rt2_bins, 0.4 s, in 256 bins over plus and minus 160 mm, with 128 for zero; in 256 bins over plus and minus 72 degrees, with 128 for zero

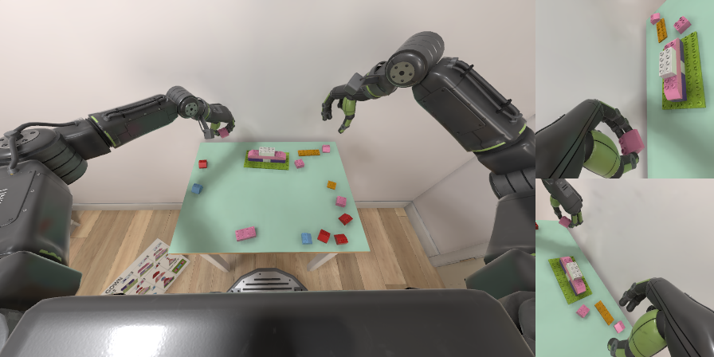R 525 -204 1012, 0 0 -100, 91 41 0, 49, tips 15 15 124, 24 79 125, 6 79 126, -10 40 66, -21 39 59. L 648 163 880, 29 19 -94, -57 82 -1, 26, tips 15 -25 124, 23 -66 125, 6 -66 125, -10 -43 56, -22 -42 50. Base. Head -1 55. Camera 95 -2 1345, 57 -1 -82, -2 -100 0

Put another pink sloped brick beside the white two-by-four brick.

0 128 128 128 128 128 128 123 128 128 128 128 128 128 128 128 128 128 128 128 128 128 128 110 44 127 128 127 168 226 127 132 130 128 126 128 128 126 129 128 128 128 128 128 128 128 128 128 128 128
